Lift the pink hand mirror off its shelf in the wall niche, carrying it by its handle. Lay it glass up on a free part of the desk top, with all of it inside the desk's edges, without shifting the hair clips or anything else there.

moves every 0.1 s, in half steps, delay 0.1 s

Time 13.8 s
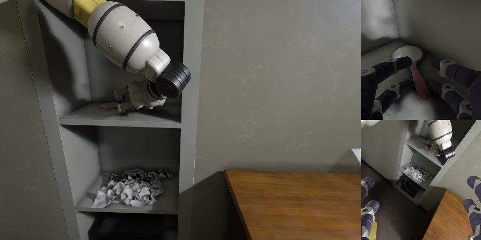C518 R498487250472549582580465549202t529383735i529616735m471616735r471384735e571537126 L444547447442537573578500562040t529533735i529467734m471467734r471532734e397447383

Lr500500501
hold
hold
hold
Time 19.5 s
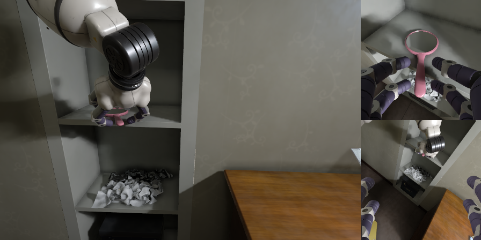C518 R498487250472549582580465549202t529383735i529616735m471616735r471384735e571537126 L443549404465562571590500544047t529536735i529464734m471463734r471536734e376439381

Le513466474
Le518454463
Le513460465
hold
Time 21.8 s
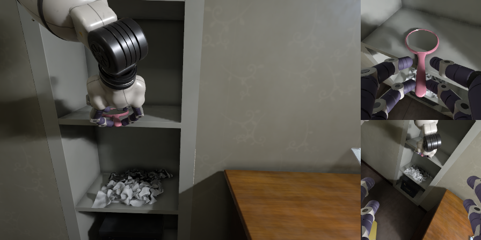C518 R498487250471549582580465549202t529383735i529616735m471616735r471384735e571537126 L441549401471564571593500537037t529532735i529469735m471476736r471524736e372433377

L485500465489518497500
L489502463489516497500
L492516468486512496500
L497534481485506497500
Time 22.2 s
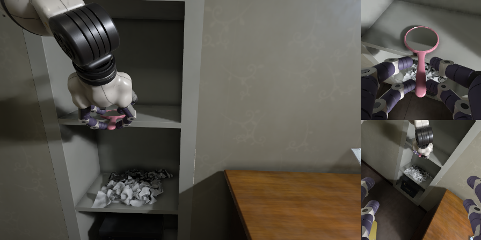C518 R498487250471549582580465549202t529383735i529616735m471616735r471384735e571538126 L439550394483569571597499524037t529532735i529469735m471476736r471524736e359436379

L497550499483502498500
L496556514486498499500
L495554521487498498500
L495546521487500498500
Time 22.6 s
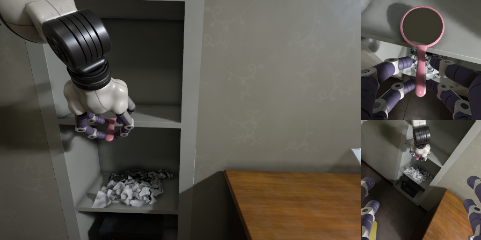C518 R498487250472549582580465549202t529383735i529616735m471616735r471384735e571537126 L438560393486577563598500522037t529532735i529469735m471476736r471524736e353445385

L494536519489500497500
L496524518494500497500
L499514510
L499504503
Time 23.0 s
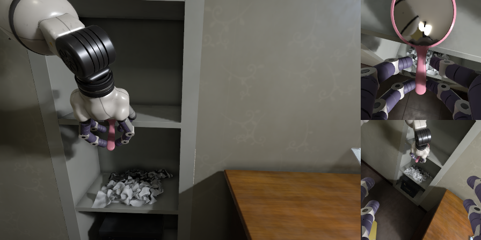C518 R498487250472549582580465549202t529383735i529616735m471616735r471384735e571537126 L437567396487581558597500522037t529532735i529469735m471476736r471524736e348452388

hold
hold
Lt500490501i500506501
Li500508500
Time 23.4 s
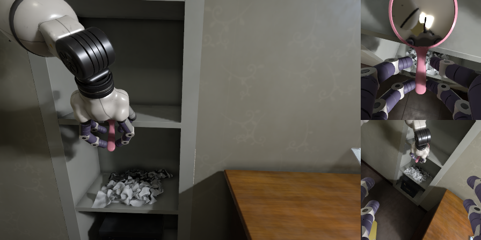C518 R498487250472549582580465549202t529383735i529616735m471616735r471384735e571537126 L437567396487581558598500522037t529532735i529469735m471476736r471524736e348452388

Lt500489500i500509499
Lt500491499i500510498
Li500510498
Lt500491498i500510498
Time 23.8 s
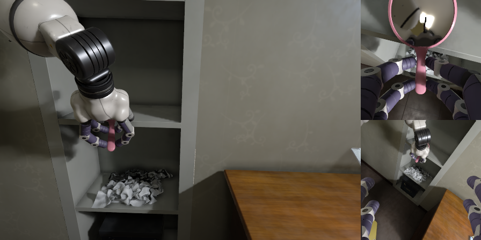C518 R498487250472549582580465549202t529383735i529616735m471616735r471384735e571537126 L437567396487581558598500522016t529520735i529478734m471476736r471523736e348452388

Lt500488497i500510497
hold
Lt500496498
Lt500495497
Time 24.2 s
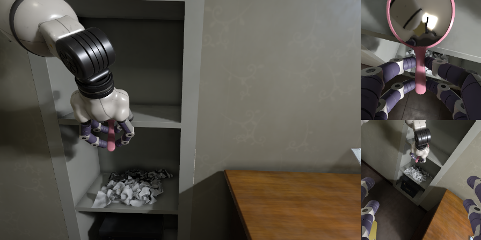C518 R498487250472549582580465549202t529383735i529616735m471616735r471384735e571537126 L437567396487581558598500522013t530517736i529478735m471476736r471523736e348452388

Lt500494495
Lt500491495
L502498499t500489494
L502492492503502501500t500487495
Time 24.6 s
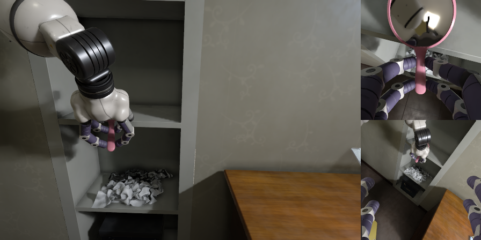C518 R498487250472549582580465549202t529383735i529616735m471616735r471384735e571537126 L437567396487581558598500522013t530518734i529479735m471476736r471523735e348452388

L507484484508502502500
L520480473513504502500
L534482463516506505500
L552494458515512506500t500506504
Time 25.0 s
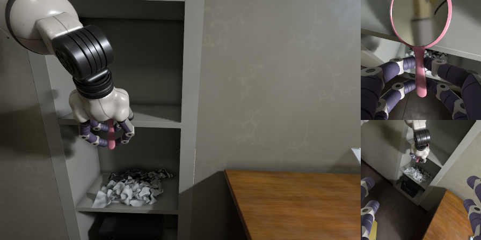C518 R497487250472549582580465549202t529383735i529616735m471616735r471384735e571537126 L439565394488578562598499520001t530509731i529483734m471481734r471518734e353447386

L566504454515520506500
L566510462509522504500
L539506479t500504501i500504499
Li500505499
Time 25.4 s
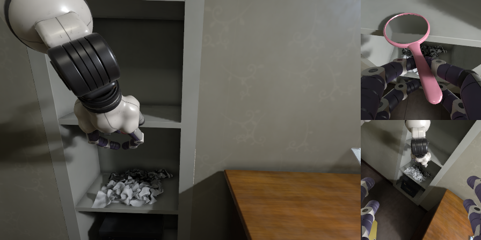C518 R498487250472550582580465549202t529383735i529616735m471616735r471384735e571537126 L451564385492570571600502509002t530515735i529487732m471485733r471515733e378437379

Lt500501499i500506498
Lt500499499i500506498
Lt500497499i500506498
L498500501500500500500t500495499i500506498
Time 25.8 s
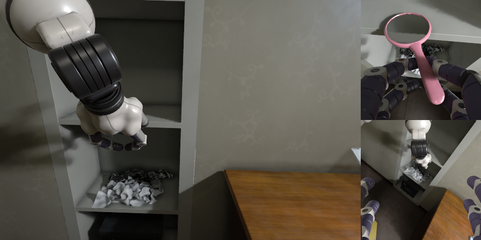C518 R498487250472549582580465549202t529383735i529616735m471616735r471384735e571537126 L452565385493571571600502508000t530517735i529492731m471485733r471515733e379437379

L496498505t499494499i500506498e491512509
L493496508t499494499e482520517
L490496515e473520517
L486496519t500496498e472514511
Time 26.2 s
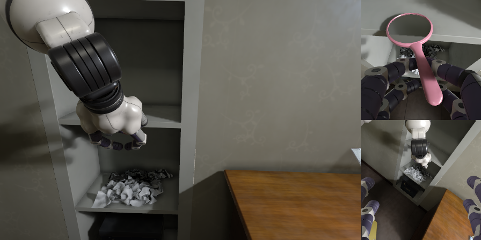C518 R498487250472549582580465549202t529383735i529616735m471616735r471384735e571537126 L452564386493571570600502508000t529515735i529493731m471485733r471515733e376439381

L488498516t501499499e476510506
Lt501501499
L499500503
hold
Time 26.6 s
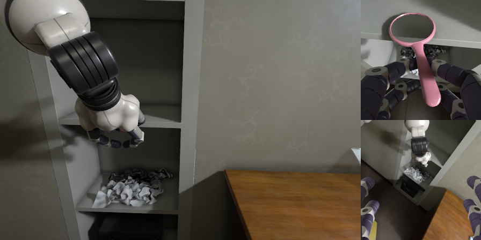C518 R498487250472549582580465549202t529383735i529616735m471616735r471384735e571537126 L450564389494571570600502507000t530516735i529494731m471485733r471515733e371441383

Lt500499500
hold
L497500504
L494500510i500504498
L490500515
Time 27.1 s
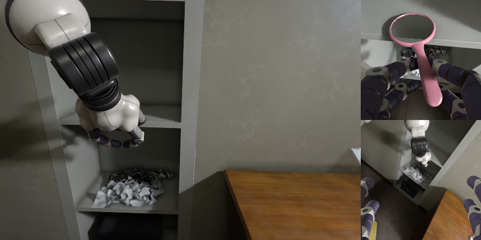C518 R498487250472549582580465549202t529383735i529616735m471616735r471384735e571537126 L449564389493571571600502508000t530517735i529495731m471485733r471515733e370441383

L489500517
L487500521
L485500527
L483500528
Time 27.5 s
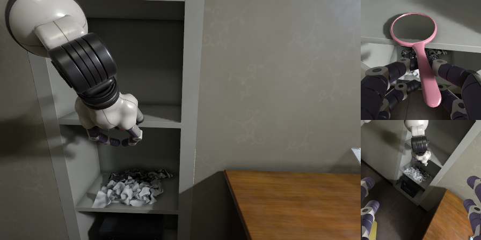C518 R498487250472549582580465549202t529383735i529616735m471616735r471384735e571537126 L447564393493571570600502507000t530517735i529495731m471485733r471515733e366443384

L484500525
L489506517
L494512510
L497516504
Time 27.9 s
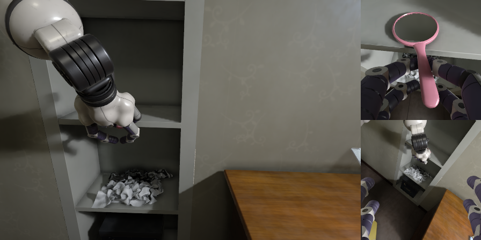C518 R498487250472549582580465549202t529383735i529616735m471616735r471384735e571537126 L444564398494571570600502507000t530517735i529495731m471485733r471515733e359446386

L498512501
L499508498
hold
hold
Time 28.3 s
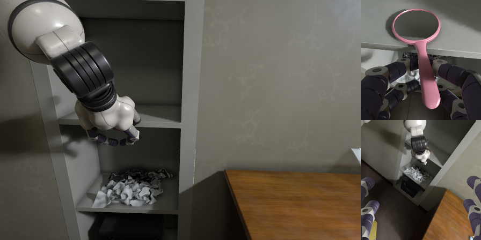C518 R498487250472549582580465549202t529383735i529616735m471616735r471384735e571537126 L444567398493571571600502508000t530517735i529495731m471485733r471515733e360447387

hold
Lt500510500i500478504m500488502r500512502
L502500499500498500500t500515499i500472504m500480502r500520502
L504500495500496500500t500516499i500472503
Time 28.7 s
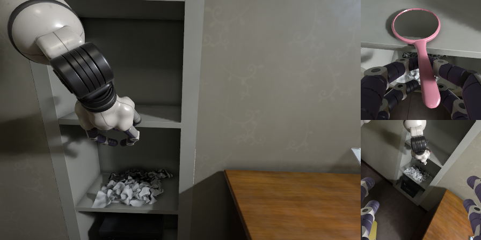C518 R498487250472549582580465549202t529383735i529616735m471616735r471384735e571537126 L444567398493571571600502508009t530522735i529487732m471480734r471520734e360447387

L506500494500494500500i500485501m500489500r500511500
L508500493500492500500
L507502492500490500500
L509500491501490497500
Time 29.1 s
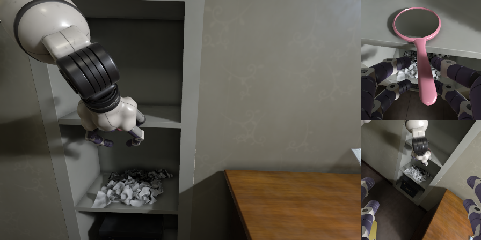C518 R498487250472549582580465549202t529383735i529616735m471616735r471384735e571537126 L445567397489570570599501513043t530534734i529466734m471465735r471534735e367445386

L508500489501490497500
L507500492500490500500
L507502492500490500500
L506502494500492500500
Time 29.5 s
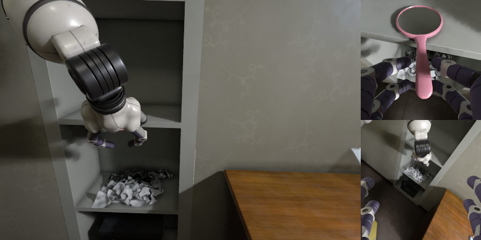C518 R498487250472549582580465549202t529383735i529616735m471616735r471384735e571537126 L446567395485570570598501520043t530534734i529465734m471465734r471535735e372444385

L504498495500494500500
L503488496500496500500
L504476495500496500500
L501462497
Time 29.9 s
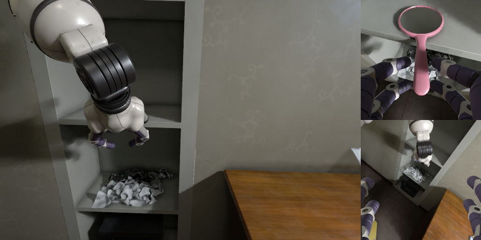C518 R498487250472549582580465549202t529383735i529616735m471616735r471384735e571537126 L447566394483570570597500524043t530534734i529465734m471465734r471535735e376442384

L500454500
L500450500
L500452500
L500456500e480490493
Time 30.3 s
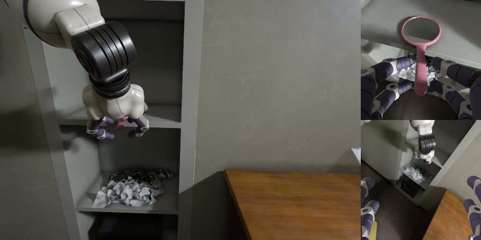C518 R498487250471549582580465549202t529383735i529616735m471616735r471384735e571537126 L447555393482570569597500525043t530534734i529465734m471465734r471535735e370438381

L501464502
L501474502
L501484502
L500490500
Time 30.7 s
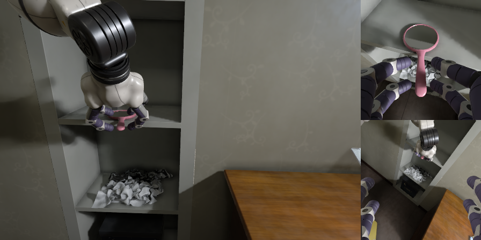C518 R498487250472549582580465549202t529383735i529616735m471616735r471384735e571537126 L447550394482570569597500525043t530534734i529465734m471465734r471535735e367437380

hold
hold
hold
L501502502
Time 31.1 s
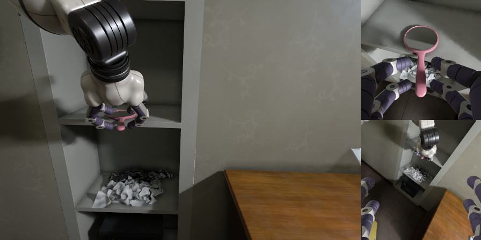C518 R498487250472549582580465549202t529383735i529616735m471616735r471384735e571537126 L447549394482570569597500525043t530534734i529465734m471465734r471535735e367437380

L503502501
hold
hold
hold
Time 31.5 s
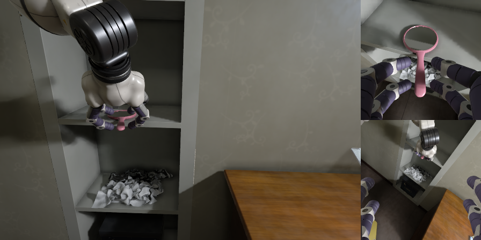C518 R498487250472549582580465549202t529383735i529616735m471616735r471384735e571537126 L448549394482570569597500525043t530534734i529465734m471465734r471535735e368437380

hold
Lt500497500i500504500m500506501r500494501
Lm500507500r500493500
Li500503500m500507500r500492500
Lm500509499r500491499
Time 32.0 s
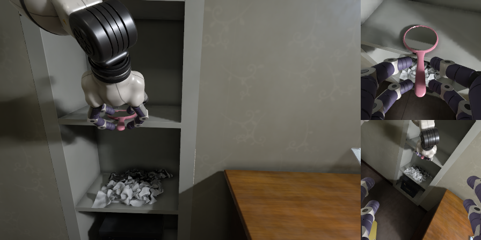C518 R498487250472549582580465549202t529383735i529616735m471616735r471384735e571537126 L448549394482570569597500525037t530532734i529469734m471471735r471529735e367437380

Lm500509499r500491499
Lm500509499r500491499
Lm500509498r500490498
Lm500510497
Lm500510497r500490497
hold
